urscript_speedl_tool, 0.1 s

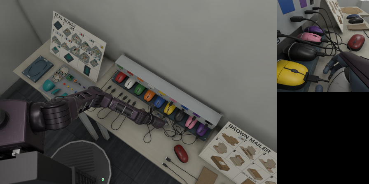R 171 1255 434, 36 75 55, 73 14 -67, 16, tips 14 20 91, 14 59 92, 6 37 60, -8 35 53, -18 33 48. Base. Camera 1293, 2 90 43, 100 -2 0

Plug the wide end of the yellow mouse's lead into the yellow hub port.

speedl(in_tool([-0.011, -0.003, -0.098, 0.00, -0.29, -0.23]), a=5)
rq_move(207)
set_thumb([0.002, 0.009, 0.004])
set_index([0.000, 0.000, 0.000])
set_middle([0.000, 0.000, 0.000])
set_ring([0.000, 0.000, 0.000])
set_little([0.000, 0.000, 0.000])
set_base([0.000, 0.000, 0.00])
